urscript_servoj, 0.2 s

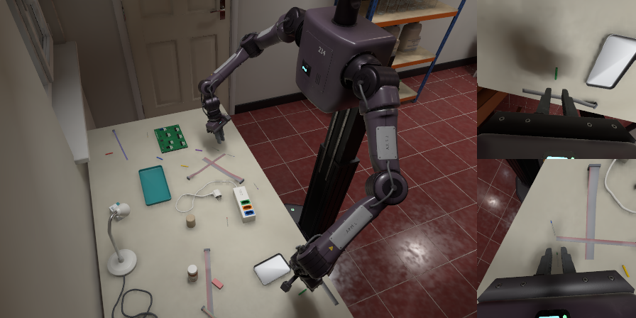R joints 21 53 -51 71 -65 -13 -35, 351 -341 83, -15 21 -97, 82 57 0, 18. L joints 13 50 -28 56 -75 -29 -95, 318 463 84, -25 -6 -97, 23 -97 0, 21. Torso joints 945. Base. Camera 765 848 1178, -29 -66 -70, -93 37 4
servoj([0.3703, 0.9175, -0.8943, 1.2398, -1.1315, -0.2238, -0.6171]) # right
rq_move(214) # right
servoj([0.2324, 0.8685, -0.4896, 0.9829, -1.3084, -0.5037, -1.6650]) # left
rq_move(207) # left
set_torso([0.945])
set_base([0.000, 0.000, 0.0000])

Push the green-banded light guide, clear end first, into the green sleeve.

servoj([0.3947, 0.8480, -0.9267, 1.0917, -1.0865, -0.2073, -0.7045]) # right
servoj([0.2771, 0.8095, -0.5371, 0.8443, -1.2263, -0.4986, -1.7636]) # left
set_base([0.000, 0.000, 0.0002])
